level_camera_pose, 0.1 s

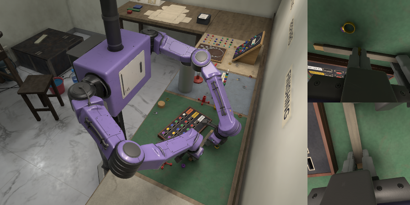R 188 914 538, 16 97 20, 76 0 -64, 19. L 275 899 607, -25 94 23, -65 1 -76, 5. Base. Camera 930, -1 70 71, 100 1 0
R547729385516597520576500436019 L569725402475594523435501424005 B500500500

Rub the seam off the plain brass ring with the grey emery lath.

R547729385517597519576500435000 L576725412474594522435500424000
